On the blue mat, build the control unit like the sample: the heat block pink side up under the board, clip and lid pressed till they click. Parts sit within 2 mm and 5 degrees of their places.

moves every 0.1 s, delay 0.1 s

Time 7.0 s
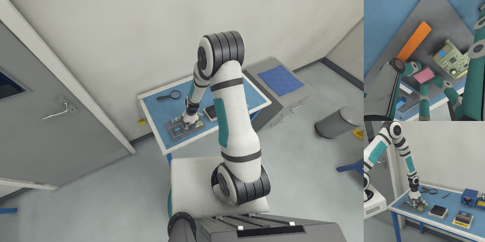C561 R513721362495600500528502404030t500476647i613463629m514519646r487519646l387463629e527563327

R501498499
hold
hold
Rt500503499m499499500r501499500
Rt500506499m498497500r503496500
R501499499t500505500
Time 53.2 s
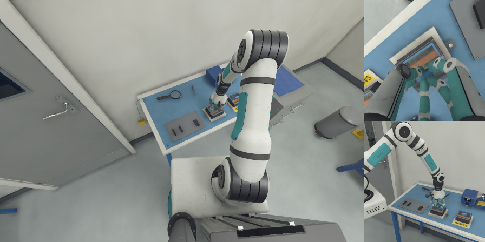C561 R559709388500600499453501588008t500488646i523493646m507510645r494509646l477493646e553563329

R500506501499500498500
R500506501
R501503499t500519488i476503487m492484489r509481487l523503487
R501503499
R501503499
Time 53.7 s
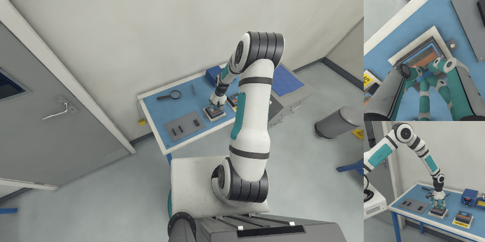C561 R559711388502600498453503588008t500488646i523493646m507510645r494509646l477493646e553565331

R500502499
hold
hold
hold
R501502499
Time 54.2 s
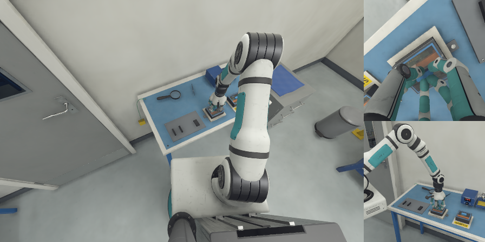C561 R559712388502600498453503588008t500488646i523493646m507510645r494509646l477493645e553566331

R501506499
R501508499
R501510499i475503486m493484490r508482487l523503487
R501511499t500518489i478507487m487482485r513481484l522507488
hold
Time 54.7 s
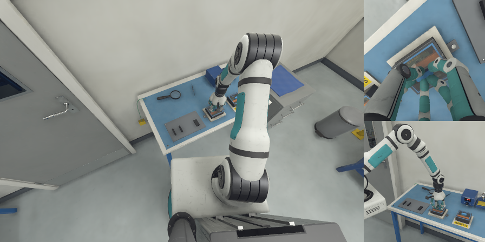C561 R559713389502600498453503588007t500488646i523493646m507510645r494509646l477493645e553567333

R501508499
R501504499
R501502499
R501500499
R501499499
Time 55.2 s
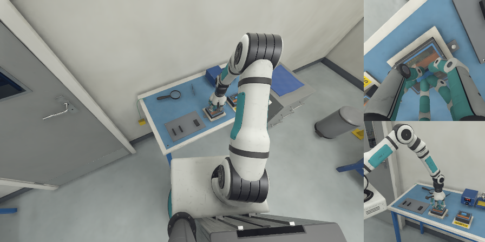C561 R559713388502600498453503588007t500488646i523494646m507510645r494509646l477494645e553566332

hold
hold
Rt500509495i488503495m493491494r507490493l512503495
R501497500t500499500i499500500m500499500r500499500l501500500
R501490499i501500500m501500500r500501500l499500500
R501483499m500500499r500500499
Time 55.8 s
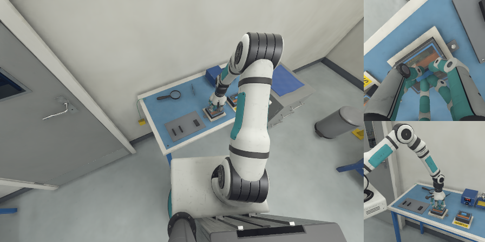C561 R559711388502600498453503588011t500486647i525493647m508511646r493511647l475493647e553565331

R500473495503500500500t500500499i500500499m500500499r500500499l500500499
R499466490506501500500t500499499i501500499m501501499r499501499l499499499
R498463482510501500500t500491500i505498500m505507500r494507500l495498500
R498465476514500500500t500488501i509496501m507510501r492510501l491496501
R498468471516500500500t500487500i511495501m508512501r491512501l488496501
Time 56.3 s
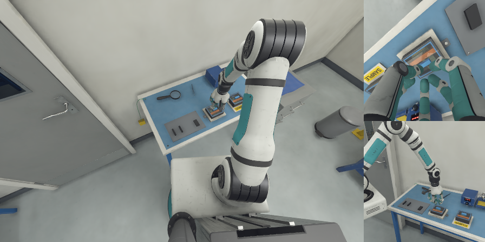C561 R559694382502599513454489588023t500479646i528492646m511515645r489515646l472492646e552548315

R498472469516501500500t500488500i512495501m508511501r491511501l488495501
R497476470513501499500t500488500i512496500m508511501r492511500l488496500
R498480473510500499500t500488500i512496500m508510501r492510500l488496500
R498485480506500500500t500488500i512496500m508510500r493510500l488496500
R500490487503500500500t500489500i512496500m507510500r493510500l488496500
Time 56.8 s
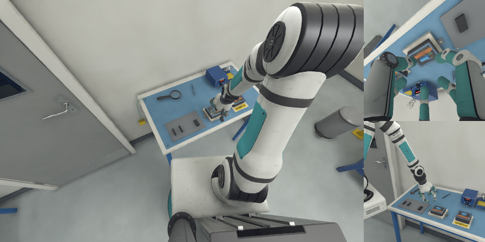C561 R557682368503594535454470584061t500461646i545485647m523531647r477531646l454485647e550535295

R500495494t500489500i512496500m507510500r493510500l488496500
Rt500489500i512496500m507510500r493510500l488496500
Rt500489500i512496500m507510500r493510500l488496500
Rt500488500i511496500m507510500r493510500l489496500
Rt500488500i511496500m507510500r493510500l489496500
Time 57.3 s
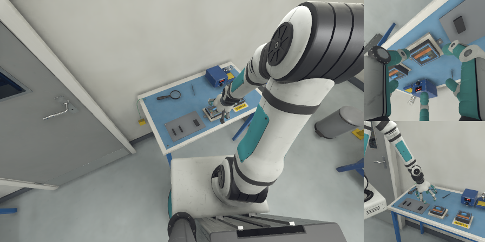C561 R557680367503593536454470583096t500443647i563480647m533545647r467545647l437480647e550535292

Rt500488500i511497500m507510500r493510500l489496500
Ri507498500l493498500
Rt500496500i503499500l497499500
Ri499500500l501500500
Rr499501500l502501500
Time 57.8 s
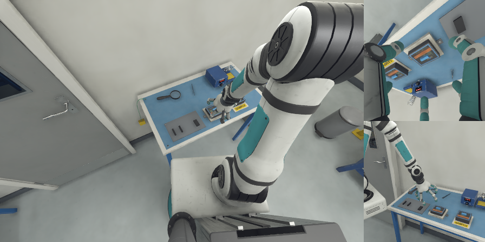C561 R557681367503593536454470583119t500432647i572477647m539555647r461555647l428476647e550535292

Ri497501500l503501500
hold
Ri497501500l503501500
Ri497501500l503501500
Ri497501500l503501500
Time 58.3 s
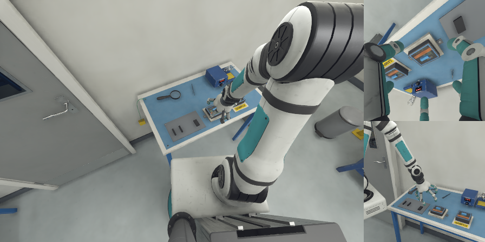C561 R557681367503593536454470583119t500432647i569478647m539555647r460555647l432478647e550535292

Ri497501500l503501500
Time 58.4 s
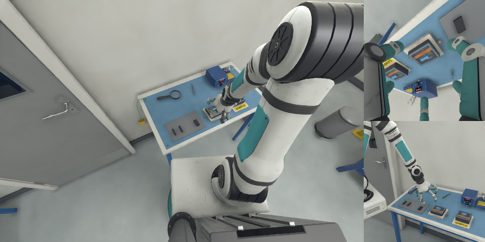C561 R557681367503593536454470583120t500432647i568478647m539555647r460555647l432478647e550535292

Ri497501500l503501500
done
